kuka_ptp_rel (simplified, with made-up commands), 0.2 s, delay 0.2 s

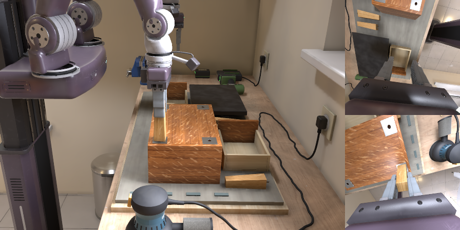R joints 17 17 15 123 0 24 169, 356 -281 240, 1 -1 -100, -11 -99 1, 28. L joints -7 8 13 117 0 42 96, 376 148 317, 0 -1 -100, -100 1 0, 48. Torso joints 881. Base. Camera 391 -1136 589, 0 92 -39, 100 1 1

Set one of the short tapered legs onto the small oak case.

R: PTP_REL {A1 -0.02, A2 -0.05, A3 0.03, A4 0.03, A5 -0.02, A6 -0.02, A7 0.04}
R: GRIP(46.6)
